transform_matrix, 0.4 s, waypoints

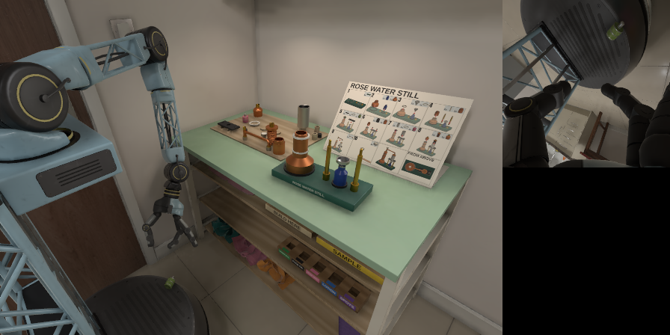R 264 59 539, -57 -23 -79, 76 -51 -41, 48, tips 0 -37 176, 30 125 157, 0 35 178, -30 124 157. Base. Camera 16 -708 1285, 60 61 -52, 69 -73 -5
matrix: 0.304 0.760 -0.575 0.264 0.830 -0.507 -0.231 0.059 -0.467 -0.407 -0.785 0.539; gripper: 0.048; thumb: 0.000 -0.037 0.176; index: 0.030 0.125 0.157; middle: 0.000 0.035 0.178; ring: -0.030 0.124 0.157
base: 0.000 0.000 0.000

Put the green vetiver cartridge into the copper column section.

matrix: 0.611 0.551 -0.568 0.258 0.475 -0.830 -0.293 0.056 -0.633 -0.091 -0.769 0.433
